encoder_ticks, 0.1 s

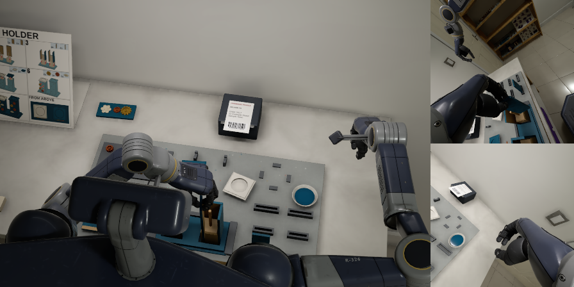R joints 73 103 -94 83 104 -51 -2, 552 -398 302, 0 0 -100, 98 18 0, 13, tips 15 33 125, 24 60 125, 6 61 125, -10 40 66, -21 39 59. L joints 15 51 -50 117 62 -96 -4, 345 -41 283, 3 -6 -100, -20 98 -6, 0, tips 15 -41 124, 24 -56 125, 6 -56 126, -9 -40 59, -20 -37 55. Torso joints 638. Base. Camera -419 -242 1621, 57 12 -81, 18 -98 -2
2880,3218,979,2987,3232,1471,2027,13,15,33,125,24,60,125,6,61,125,-10,40,66,-21,39,59,2214,2623,1477,3383,2751,953,2006,0,15,-41,124,24,-56,125,6,-56,126,-9,-40,59,-20,-37,55,638,0,0,2048

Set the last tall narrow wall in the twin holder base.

2880,3218,979,2986,3232,1471,2026,13,15,33,125,24,60,125,6,61,125,-10,40,66,-21,39,58,2284,2565,1456,3334,2793,971,1812,0,18,-69,111,21,-42,119,5,-44,120,-10,-40,59,-19,-37,55,638,0,0,2048
